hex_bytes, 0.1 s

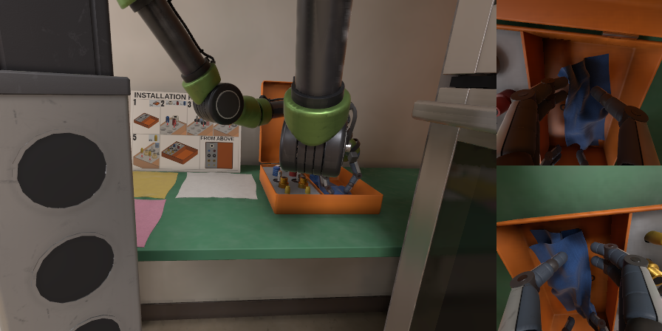R 282 285 799, 0 100 -1, -99 0 -10, 34, tips 0 -26 145, 12 25 147, -12 25 146. L 273 279 966, 0 100 5, 99 0 10, 34, tips 0 26 145, 12 -25 147, -12 -25 147. Base. Camera 343, 1 27 96, 100 -5 0

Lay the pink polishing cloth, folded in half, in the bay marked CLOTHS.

8047FC787800800800BAD8008008008008008008008008008067F7799800800800BAC800800800800800800800800800800800800
